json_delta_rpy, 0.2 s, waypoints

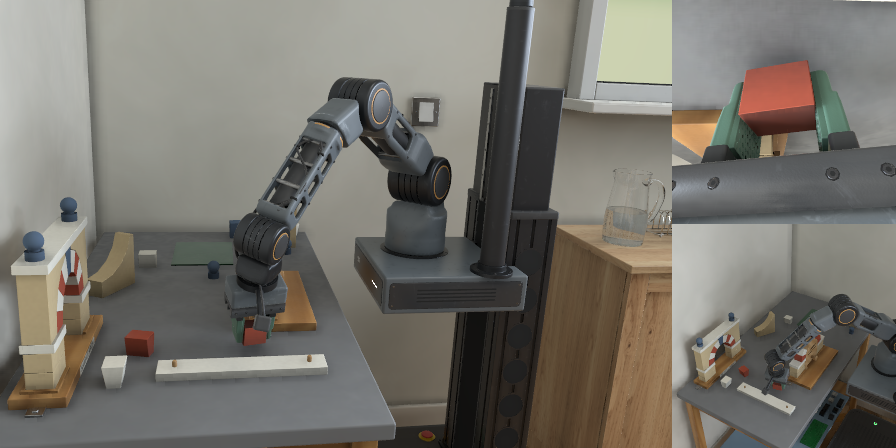R 451 321 38, 7 -27 -96, 97 23 0, 40. Base. Camera 504 1375 510, -18 -95 -25, -98 17 5

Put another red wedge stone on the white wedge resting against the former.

{"arm": {"position": {"x": -2.5, "y": -17.8, "z": 47.5}, "rotation": {"roll": -5.3, "pitch": -1.0, "yaw": -2.0}, "grip": 0.00}}
